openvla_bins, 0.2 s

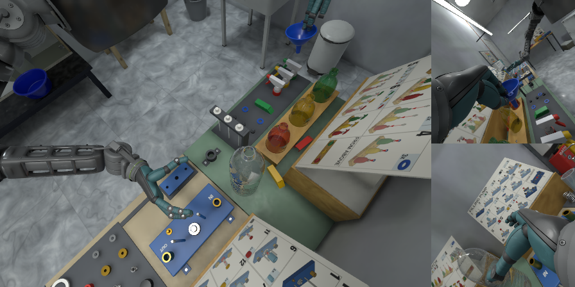R -71 103 507, 99 -14 -4, 11 90 -42, 96, tips 15 -20 118, 21 114 119, 4 114 121, -13 115 117. L 289 -368 631, -19 79 59, 57 -40 72, 0, tips 15 -39 124, 24 -49 125, 6 -54 125, -11 -44 56. Base. Camera 710, -9 -41 -91

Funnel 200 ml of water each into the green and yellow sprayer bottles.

128 128 128 128 128 128 255 128 128 128 128 128 128 128 128 128 128 128 128 128 128 128 128 128 128 0 128 128 128 128 128 128 128 128 128 128 128 128 128 152 128
